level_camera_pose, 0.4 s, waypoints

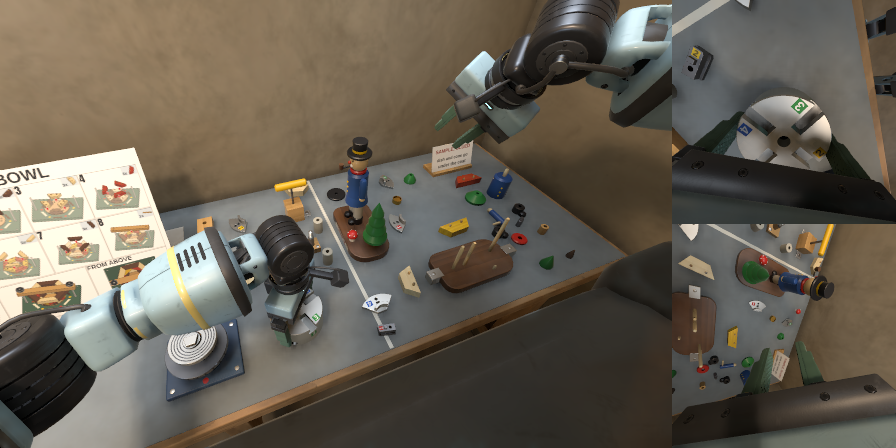R 198 251 467, -21 81 55, -71 -51 49, 33. L -77 545 286, 0 100 0, -29 0 -96, 104. Base. Head -20 45. Camera 572, 0 71 70, 100 0 0
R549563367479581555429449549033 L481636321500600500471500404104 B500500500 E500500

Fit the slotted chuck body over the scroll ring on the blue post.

L481620321500600500466500406094 E501500
